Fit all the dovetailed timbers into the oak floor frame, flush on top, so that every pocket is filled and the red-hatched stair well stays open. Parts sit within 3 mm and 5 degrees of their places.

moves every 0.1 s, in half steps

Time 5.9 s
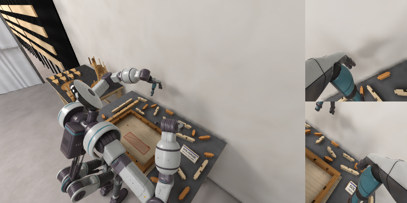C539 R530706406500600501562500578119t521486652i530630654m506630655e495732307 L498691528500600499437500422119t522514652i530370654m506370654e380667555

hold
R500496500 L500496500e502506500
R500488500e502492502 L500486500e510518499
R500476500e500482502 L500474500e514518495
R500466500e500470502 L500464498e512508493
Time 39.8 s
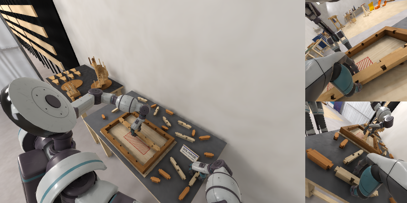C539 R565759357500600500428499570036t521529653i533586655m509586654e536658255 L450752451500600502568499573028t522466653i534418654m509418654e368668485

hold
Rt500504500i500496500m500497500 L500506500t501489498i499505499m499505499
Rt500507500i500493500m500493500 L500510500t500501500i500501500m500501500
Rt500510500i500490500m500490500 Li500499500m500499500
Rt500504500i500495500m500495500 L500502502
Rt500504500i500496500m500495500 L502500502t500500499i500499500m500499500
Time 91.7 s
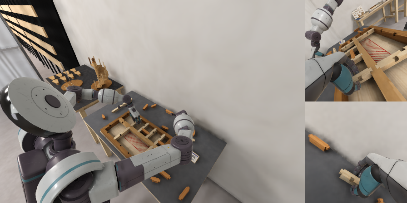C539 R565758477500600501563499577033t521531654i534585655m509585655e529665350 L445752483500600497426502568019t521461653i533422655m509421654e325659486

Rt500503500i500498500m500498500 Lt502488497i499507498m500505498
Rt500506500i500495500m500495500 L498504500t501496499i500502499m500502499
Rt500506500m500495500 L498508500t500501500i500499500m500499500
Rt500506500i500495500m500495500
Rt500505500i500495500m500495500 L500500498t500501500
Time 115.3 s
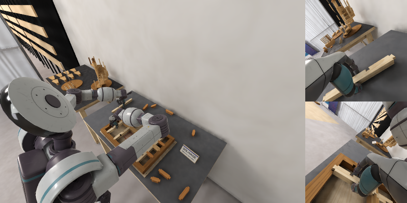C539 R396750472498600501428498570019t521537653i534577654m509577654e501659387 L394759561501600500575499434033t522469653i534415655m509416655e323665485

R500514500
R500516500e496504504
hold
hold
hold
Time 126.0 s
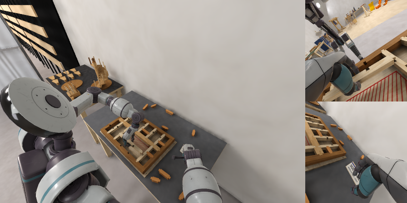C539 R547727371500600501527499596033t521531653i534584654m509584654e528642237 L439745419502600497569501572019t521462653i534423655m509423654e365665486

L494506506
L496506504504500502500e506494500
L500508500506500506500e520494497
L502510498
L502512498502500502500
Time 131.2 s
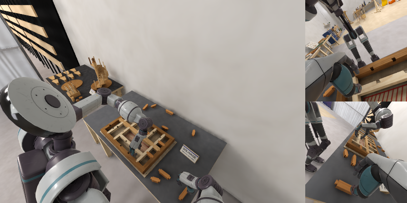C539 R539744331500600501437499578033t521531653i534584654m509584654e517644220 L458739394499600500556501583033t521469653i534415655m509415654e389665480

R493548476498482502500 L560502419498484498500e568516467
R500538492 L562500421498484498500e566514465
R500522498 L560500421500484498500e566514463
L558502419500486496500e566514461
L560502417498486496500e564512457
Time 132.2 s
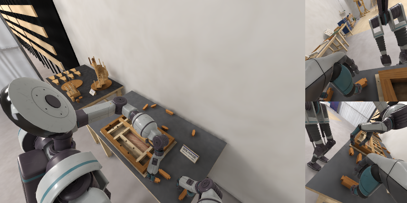C539 R538750329499600500433499574033t521531653i534584654m509584654e519645223 L489744352500600500532500595033t521469653i534415655m509415654e425672456

L522550471e515530475
L507538490498496498500e501522490
L500522502
L500506502500500498500
L500502500
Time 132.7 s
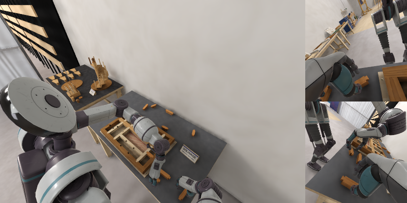C539 R538750329499600500433499574033t521531653i534584654m509584654e519645223 L491750350501600499530500595033t521469653i534415655m509415654e426677453

hold
hold
hold
hold
R500512502 L500508500
R502522502 L500518500
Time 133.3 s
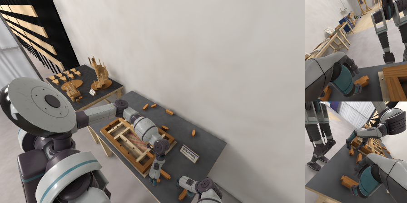C539 R538751329499600500433499574033t521531653i534584654m509584654e519645223 L491751350501600500530500595033t521469653i534415655m509415654e426677453

R502528500 L500526500
R500528500 L500526502
R500526500 L500524500
R500520500 L500518500
R500514498 L500512498
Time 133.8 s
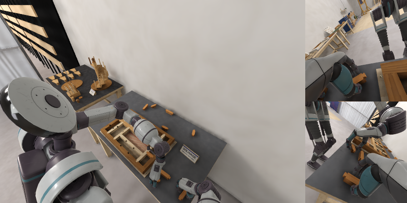C539 R539758329499600500433499574033t521531653i534584654m509584654e521646226 L491757350501600499530500595033t521469653i534415655m509415654e426682451

R500508500 L500508500
hold
R498500500
L500500500
hold
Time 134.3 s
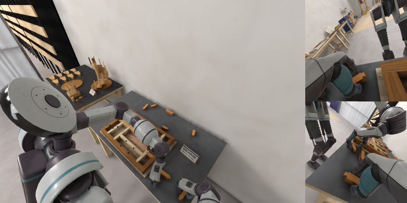C539 R538759329499600500433499574033t521531653i534584654m509584654e521646226 L491758350501600499530500595033t521469653i534415655m509415654e425682451

hold
Rt500504500i500497500m500497500 Lt500496500i500504500m500503500
Rt500506500i500494500m500496500 Lt500495500i500505500m500507500
Ri500496500m500496500 Lt500495500i500505500m500505500
Rt500504500i500496500m500496500 Lt500496500i500505500m500505500
Rt500504500i500496500m500496500 Lt500496500i500505500m500504500
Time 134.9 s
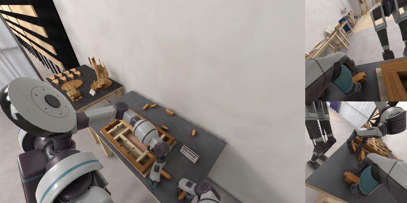C539 R538759329499600500433499574023t522537653i534580654m509580654e521646226 L491758350501600500530500595022t521464653i534421655m509421654e426682451

Rt500499500i499500500m500499500 Lt501497499i500502499m500502499
Rt500508498i499497499m500497499 Lt501487496i499505498m500505497
Rt501517495i499493498m499494497 Lt502480493i498508497m499508496
Rt502521493i499491497m499492496 Lt502482494
Rt502519494 Lt502481495i499510497m499509497
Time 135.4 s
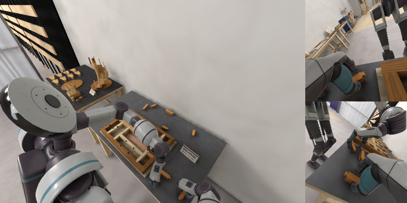C539 R539759329499600500433499574019t521539653i534578654m509579654e521646226 L491758350501600500530500595019t521461652i533422654m509422654e426682451

Ri499490497m500491497 Lt502481494i499511496m500510496
Rt502519494 Lt502480494i499511497
Rm499490497
Ri498490497 Lt502481494
hold
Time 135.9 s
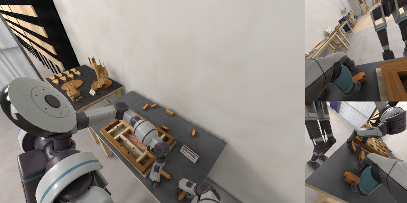C539 R538759329499600500433499574018t521539653i534578654m509578654e521646226 L491758350501600500530500595019t521461652i534422654m509422654e426682451

R500498500t502518495m500491497 L500498500t502482495i499509497m499509497
R500490500 L500488500
R500476500t502517495i499491498 L500476500t501483495e506480506
R500452500m499492497 L500454500
R502426500t501516495 L498426500t501484496m499508497
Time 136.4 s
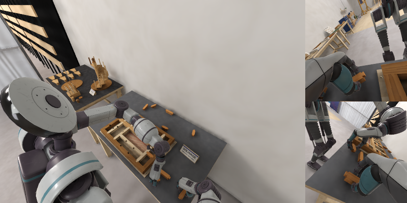C539 R539754329499600500433499574019t522539653i534578655m509578654e520645224 L491753350501600500530500595019t521462653i534423654m509423654e426679452

R495418518500492498500i499492498 L487416513500492500500i498508498e486452531
R482430547500480498500t501515496m500493497 L466430534500480498500
R472452573500472500500t501514496e541492552 L453452556498470496500t502484495
R469476587500466500500i499493498e556488579 L445478565496464496500
R469490589500464498500e557490589 L442492567496462496500t502486496i499508498m500507497
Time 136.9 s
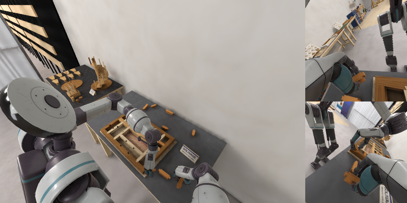C539 R534738343501600502420500560019t521539653i534578655m509578654e525643232 L482737360504600500510500599019t521462653i533422655m508423654e412668467

R467500586500464500500t501513496 L443500563498464496500
R466500584502464500500 L443498561500464496500e393486555
R465500586504464500500 L443500561500464496500t501487496e389484548
R465500586504464500500 L443498563498464496500e388484542
R467502586502466500500 L441500563498464496500
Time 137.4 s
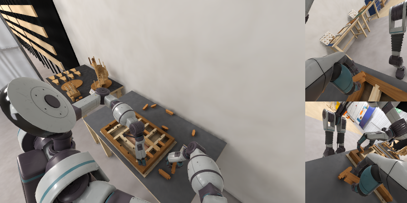C539 R525738367500600504404499529019t521539653i534578655m509578654e538642260 L467737377508600501475501597019t521462653i533423655m509423654e382665482

R467500586502466500500t502515496 L443500563500464496500
R467498586502464498500e524498615 L443500561502464496500
R467500586504464498500e518500617 L443500561502464496500t501485496
R467500586504464500500e512504615 L443502561502464496500
R467500586502464500500e504506616 L443508559502466496500
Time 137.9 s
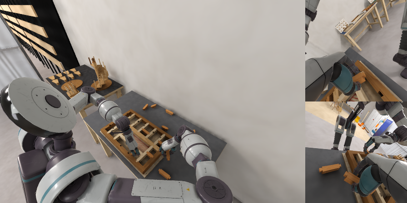C539 R517738388499600506400499499019t522539653i534578655m509578654e544643291 L453737393510599505447501585019t521462653i533423655m509423654e349664488

R467500586502466500500e498508616 L447516557504466496500
R469498589504466500500e492506616 L460520546504472498500
R468504584502464500500e488510616 L475530527502484500500
R469500587502464500500e480508615 L489522513500494498500
R469502587502464500500e474510615
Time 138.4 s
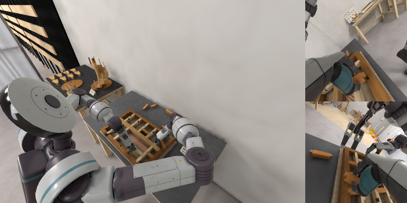C539 R507738414496600507407499463019t522539653i534578655m509578654e542646322 L442743405511599509428501570019t521462653i533423655m509423654e329667485

R469498589504464500500e468506612
R467504586502464500500e460510614
R468504584502466500500e454510610
R470512583502468500500e451514604
R477522565502474498500e456520584
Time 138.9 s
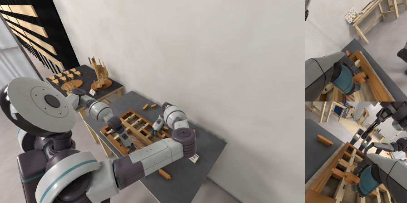C539 R499738436492599507423498437019t522539653i534578655m509578654e530649353 L442743405511599510428502570019t521462653i533423655m509423654e329666485

R486526539502484498500e471518551
R495520518502492498500e485510523
hold
hold
hold
